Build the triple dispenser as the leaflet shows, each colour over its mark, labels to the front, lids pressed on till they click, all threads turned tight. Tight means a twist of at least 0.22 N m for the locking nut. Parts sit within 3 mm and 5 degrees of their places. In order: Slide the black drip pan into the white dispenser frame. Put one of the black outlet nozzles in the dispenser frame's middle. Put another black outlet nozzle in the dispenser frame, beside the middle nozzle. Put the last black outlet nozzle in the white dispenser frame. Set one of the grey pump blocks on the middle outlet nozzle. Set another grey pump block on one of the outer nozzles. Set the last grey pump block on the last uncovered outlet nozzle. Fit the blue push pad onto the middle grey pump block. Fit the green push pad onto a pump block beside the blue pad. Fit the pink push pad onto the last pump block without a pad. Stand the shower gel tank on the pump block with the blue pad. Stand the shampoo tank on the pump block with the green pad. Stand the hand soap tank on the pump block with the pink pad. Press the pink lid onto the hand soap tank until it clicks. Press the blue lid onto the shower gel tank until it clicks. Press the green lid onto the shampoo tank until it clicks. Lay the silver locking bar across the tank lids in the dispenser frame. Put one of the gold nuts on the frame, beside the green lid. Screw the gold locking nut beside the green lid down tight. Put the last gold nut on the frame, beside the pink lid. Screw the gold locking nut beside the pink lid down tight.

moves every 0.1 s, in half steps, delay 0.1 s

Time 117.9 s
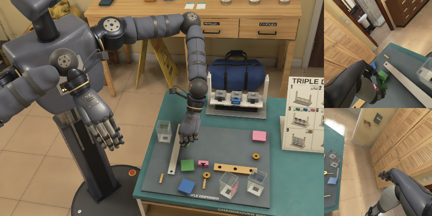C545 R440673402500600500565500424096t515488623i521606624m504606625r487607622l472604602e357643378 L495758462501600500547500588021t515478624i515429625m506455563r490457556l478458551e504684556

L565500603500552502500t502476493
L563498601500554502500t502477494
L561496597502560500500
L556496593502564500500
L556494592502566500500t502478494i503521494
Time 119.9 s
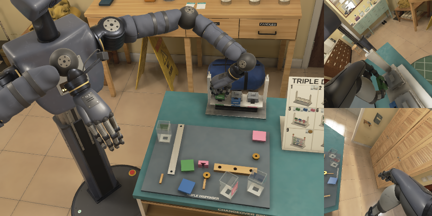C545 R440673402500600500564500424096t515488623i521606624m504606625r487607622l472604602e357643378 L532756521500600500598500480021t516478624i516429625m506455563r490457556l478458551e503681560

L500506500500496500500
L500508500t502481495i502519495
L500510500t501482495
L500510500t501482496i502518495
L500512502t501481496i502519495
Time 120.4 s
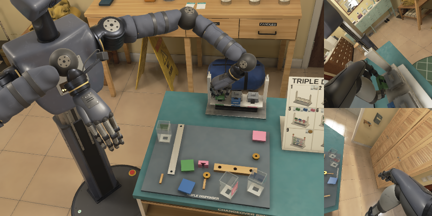C545 R440673402500600500564500424096t515488623i521606624m504606625r487607622l472604602e357642378 L532758520499600500599500483021t516478624i515428625m506455563r490457556l478458551e503681560

L500514504t502478495i503522494
L502500502t503476493i503523493
L500494502
hold
L498498500
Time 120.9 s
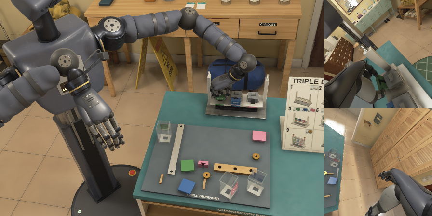C545 R441673402500600500564500424096t515488623i521606624m504606625r487607622l472604602e357643378 L532758521499600500599501483020t516477624i514429625m506455563r490457556l478458551e503682560

hold
hold
Lt501479494i503522494
L500498502t501480495i504520495
L498496502t501481495
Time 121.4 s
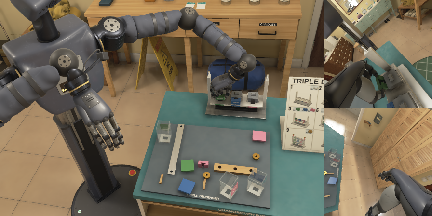C545 R440673402500600500564500424096t515488623i521606624m504606625r487607622l472604602e357643378 L532758521499600500599501483021t516478624i514429625m506455563r490457556l478458551e503682560

L498492502i503519495
L500488502t501482496
L500488500t501480495i502520495
L500492500
L500496500
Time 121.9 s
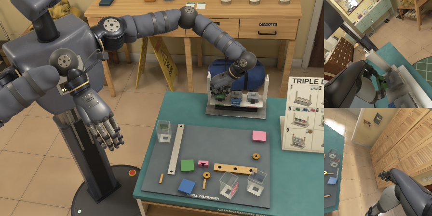C545 R440673402500600500564500424096t515488623i521606624m504606625r487607622l472604602e358643378 L532756521499600500598501483021t516478624i515429625m506455563r490457556l478458551e503681561

hold
hold
L495496490498500500500
L490496479496500500500
L484496457492500503500
L477498440490500503500
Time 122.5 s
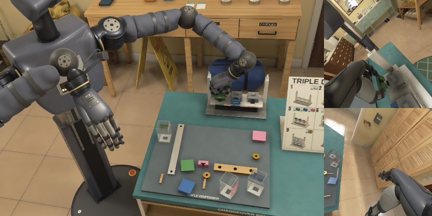C545 R440673402500600500564500424096t515488623i521606624m504606625r487607622l472604602e358643378 L531755519499600499599500483021t515478624i515429625m506455563r490457556l478458551e503681561

L471510422488500503500
L467524415486500503500
L469544416486500503500
L474560428486498503500
L481566447490498503500
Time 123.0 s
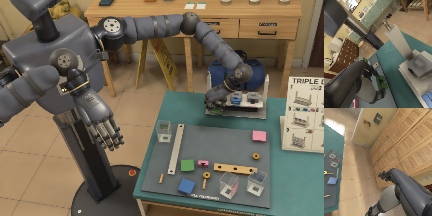C545 R440673402500600500564500424096t515488623i521606624m504606625r487607622l472604602e357642378 L524760499496599488598501483021t515478624i515429625m506455563r490457556l478458551e505686553

L487562465492500501500e503526468
L492544479e502514478
L495526488
L495510494498500500500
L498504498
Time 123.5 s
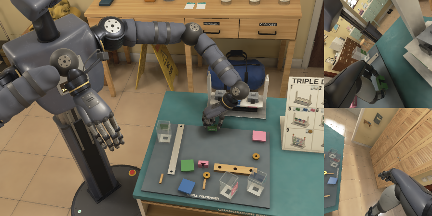C545 R440673402500600500565500424096t515488623i521606624m504606625r487607622l472604602e357643378 L520774489495598482599502483021t515478624i515429625m506455563r490457556l478458551e505692546

hold
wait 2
L500502502
L500504502500498500500
L500508502t502480495i502519495
L500508500
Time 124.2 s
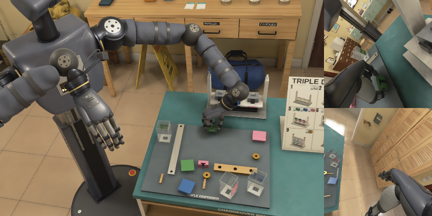C545 R440673402500600500564500424096t515488623i521606624m504606625r487607622l472604602e357642378 L520775489495598482599502484021t515478624i515429625m506455563r490457556l478458551e505693546

L500508500
L500506500
L500506500
L500506500
hold
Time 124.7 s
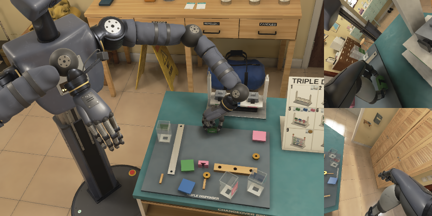C545 R440673402500600500564500424096t515488623i521606624m504606625r487607622l472604602e357642378 L520777489495598481599502484021t515478624i515429625m506455563r490457556l478458551e505693545

Lt503479495i503520495
hold
L500500500
hold
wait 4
Lt501481495i502519495
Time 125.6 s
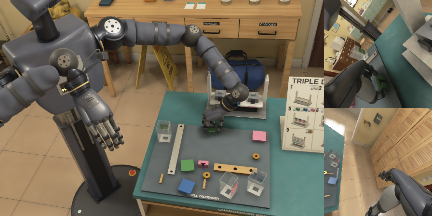C545 R440673402500600500564500424096t515488623i521606624m504606625r487607622l472604602e357643378 L520776489495598481599502484021t516478624i515429625m506455563r490457556l478458551e505693545

L500500500t500491498i501509498
L500498500t500501500i500499500
Lt500502500i500498500
L500496500t500503500i500497500
L500494500t500503500i500497500
L500490500t500504500i500496500m500501504r500501502l500501501
L498486500i500498500m500501507r500502506l501502505
L498480500t499502500m500501508r500502504l500502504
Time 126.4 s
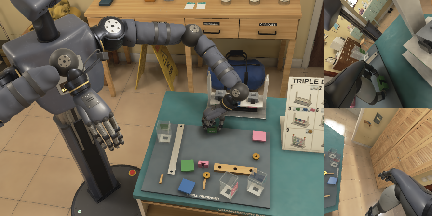C545 R440673402500600500564500424096t515488623i521606624m504606625r487607622l472604602e357642378 L520775489495598482599502484027t516482624i515424625m506456564r490457556l478458551e505693546

L500476500m500500506r500503505l501502504
L500472500m500500504r500502504l500501505
L500470500m500500503
L500474500r500500502
L500482498r500500502
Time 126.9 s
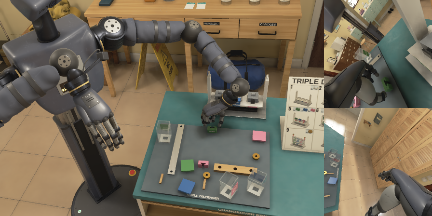C545 R440673402500600500564500424096t515488623i521606624m504606625r487607622l472604602e358642378 L520769489495598481599502484029t515484624i515423625m506457573r490461564l478461558e505690548

L500490500r500499501
Lr500499501
Lr500499501
hold
Lt500502500i500498500
L498498500502500500500
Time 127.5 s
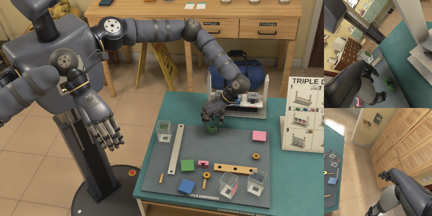C545 R440673402500600500564500424096t515488623i521606624m504606625r487607622l472604602e357642378 L520766489495598481599502484029t515484624i515423625m506457574r490460566l478461559e505689549

L498496498504500500500
L498496496510500497500
L496500496518500494500
L498508496522498494500
L500514496522498496500
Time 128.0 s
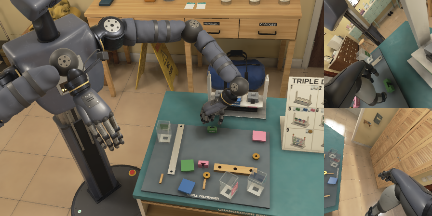C545 R440673402500600500564500424096t515488623i521606624m504606625r487607622l472604602e357642378 L520766489498600491599501484032t515486624i515421625m506457574r490460566l478461559e506689547

L502516498514498497500
L502514498508500497500
hold
hold
hold
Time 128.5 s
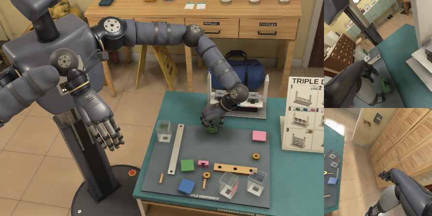C545 R440673402500600500564500424096t515488623i521606624m504606625r487607622l472604602e357642378 L520769489500600500599500485032t515486624i515421625m506457574r490460566l478461559e507691542

hold
L500506502
L500514502
L500526500
L500532500
L500526500
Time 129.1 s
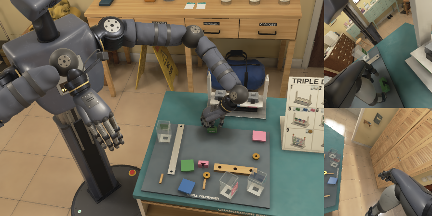C545 R440673402500600500564500424096t515488623i521606624m504606625r487607622l472604602e357642378 L520772489500600500599500485032t515486624i515421625m506457574r490460566l478461559e506693541

L500518500
hold
hold
hold
L500500500t500494500i500505500
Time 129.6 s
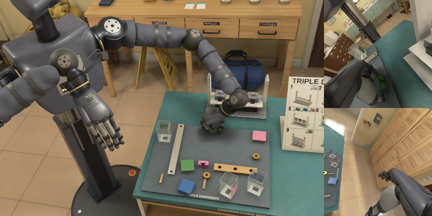C545 R440673402500600500564500424096t515488623i521606624m504606625r487607622l472604602e357642378 L520776489500600500599500485032t515486624i515421625m506457574r490460566l478461559e506695539

hold
Li500505500
Lt500496500i500505500
Lt500496500i500505500
Li500501500
Lt501490498i502511498m500500499r500500499l501500499
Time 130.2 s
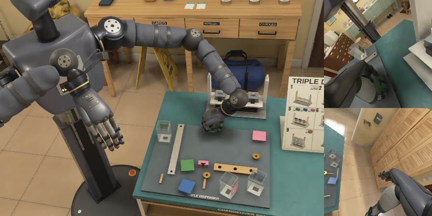C545 R440673402500600500564500424096t515488623i521606624m504606625r487607622l472604602e357642378 L520776489500600500599500485023t515480625i515427626m506457574r490460566l478461559e506695539

Lt502479495i503522494m500500497r500500497l501499498
Lt503470490i505531489l501499497
Li504530489m500500497r500500497
L498496500t502470490i503531489m500500497r500500497l500500498
L498492500t504470490m500500497r500500497l500500498
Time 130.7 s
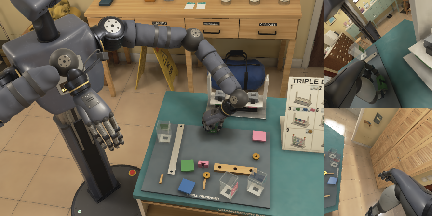C545 R440673402500600500564500424096t515488623i521606624m504606625r487607622l472604602e357642378 L520776489500600500599500485019t515477624i518429625m506457571r490460563l479460556e506695539

L500484500m500500497r500500497l500500498
L500474500t504473492i504527491m500500497r500500497l500499498e503482508
L500468500t502477494i504524493m500500497l500499498
L500466500500498500500t501480495i504520495m500500497r500499497l500499498
L500470500t500483496i503518496l500499498
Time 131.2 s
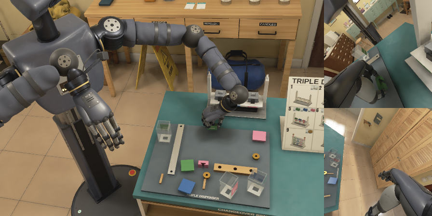C545 R440673402500600500565500424096t515488623i521606624m504606625r487607622l472604602e357642378 L520770489500600500599500485020t516478624i514429625m507457566r490460559l479459553e507692541

L500478500t500484496i502517496m500499498l500499498
L500488500r499499499
hold
Lt501482496i503519495m500499499r499498499
Lt501481495i503520494
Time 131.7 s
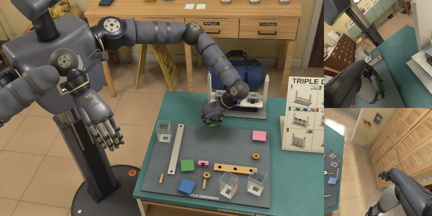C545 R440673402500600500564500424096t515488623i521606624m504606625r487607622l472604602e357642378 L520766489500600500599500486021t516478624i514429625m507456563r490458556l478458551e507690543

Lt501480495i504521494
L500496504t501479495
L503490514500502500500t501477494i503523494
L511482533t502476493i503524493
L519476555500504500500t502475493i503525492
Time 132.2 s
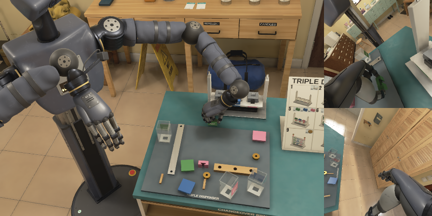C545 R440673402500600500564500424096t515488623i521606624m504606625r487607622l472604602e357642378 L521765491500600500599500485021t515478624i515429625m507455563r490457556l478458551e507689544

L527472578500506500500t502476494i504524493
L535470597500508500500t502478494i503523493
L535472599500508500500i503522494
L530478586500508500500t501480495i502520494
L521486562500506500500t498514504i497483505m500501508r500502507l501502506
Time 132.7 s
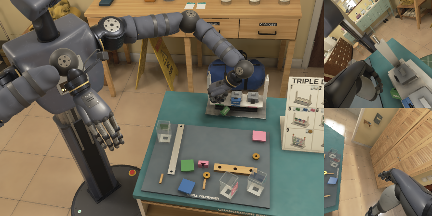C545 R440673402500600500565500424096t515488623i521606624m504606625r487607622l472604602e357642378 L529758514500600499598500479000t517460620i518448620m507455563r490457556l478458551e504683557

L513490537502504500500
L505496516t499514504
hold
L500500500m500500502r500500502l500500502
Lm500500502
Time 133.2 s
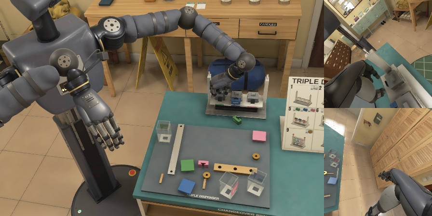C545 R440673402500600500564500424096t515488623i521606624m504606625r487607622l472604602e357642378 L532756521500600500597500477017t515475624i515431625m507456570r490459563l479460557e502681561

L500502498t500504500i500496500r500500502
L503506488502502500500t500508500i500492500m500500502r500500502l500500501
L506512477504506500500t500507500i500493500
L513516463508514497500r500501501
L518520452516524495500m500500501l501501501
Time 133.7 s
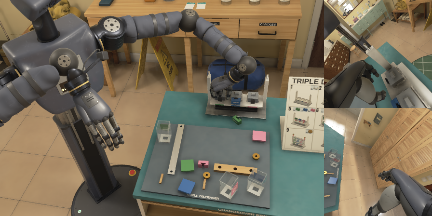C545 R440673402500600500564500424096t515488623i521606624m504606625r487607622l472604602e357642378 L533758518500600502596500474028t515482625i515424625m507456573r490459566l478460559e504683558

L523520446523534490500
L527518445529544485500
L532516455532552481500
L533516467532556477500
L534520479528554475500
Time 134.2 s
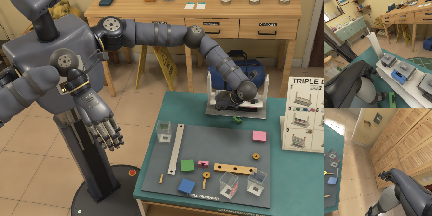C545 R440673402500600500564500424096t515488623i521606624m504606625r487607622l472604602e357642378 L541763505517596523580500440029t515483625i515423625m507456574r490460566l479461560e508689536

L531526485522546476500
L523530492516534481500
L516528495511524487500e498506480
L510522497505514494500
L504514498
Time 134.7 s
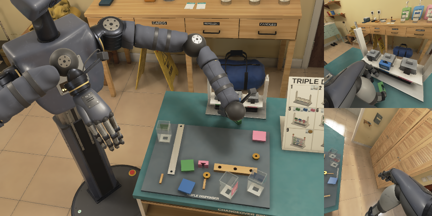C545 R440673402500600500564500424096t515488623i521606624m504606625r487607622l472604602e357642378 L548769502541587528555501417029t515483625i515423625m507456574r490460566l479461560e507693526

hold
L498502502
hold
hold
L500506500
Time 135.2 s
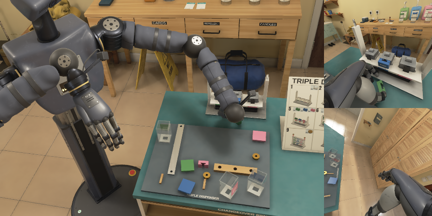C545 R440673402500600500564500424096t515488623i521606624m504606625r487607622l472604602e357642378 L548771502542587527555500416029t515483625i515423625m507456574r490460566l479461560e507693525

L500514500
L498526500500500498500
L498532500
L500528500
L500520500
